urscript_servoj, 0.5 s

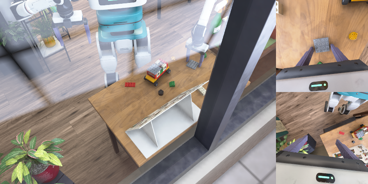R joints 100 50 -67 113 -71 115 -112, 377 -226 372, 0 0 -100, 0 100 0, 128. L joints 86 93 -124 117 -110 57 -9, 273 443 14, 0 0 -100, -64 -77 0, 78. Torso joints 390. Base. Camera 1349 43 1215, -59 1 -81, 9 99 -5
servoj([1.7398, 0.8805, -1.1694, 1.9677, -1.2408, 2.0082, -1.9583]) # right
rq_move(0) # right
servoj([1.5015, 1.6178, -2.1648, 2.0496, -1.9132, 0.9952, -0.1632]) # left
rq_move(100) # left
set_torso([0.390])
set_base([0.000, 0.000, 0.0000])

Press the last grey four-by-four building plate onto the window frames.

servoj([1.4958, 1.6151, -2.1686, 2.0472, -1.9178, 0.9841, -0.1592]) # left
rq_move(150) # left
set_base([0.000, 0.000, -0.0003])
